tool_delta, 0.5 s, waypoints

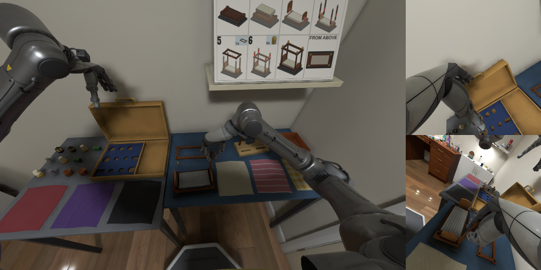R 37 484 348, -6 99 -10, -100 -7 -2, 3, tips 16 38 134, 26 58 136, 7 57 134, -11 45 65. L -357 259 459, 0 100 0, 7 0 -100, 104, tips 9 10 133, 25 -112 135, 7 -113 135, -11 -113 131. Base. Head -4 45. Camera 631, 0 71 70, 100 0 0

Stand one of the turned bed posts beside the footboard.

R499500507500500500497t499505499i499496499m500500500r500500499 L501500500500500500500 B500500500
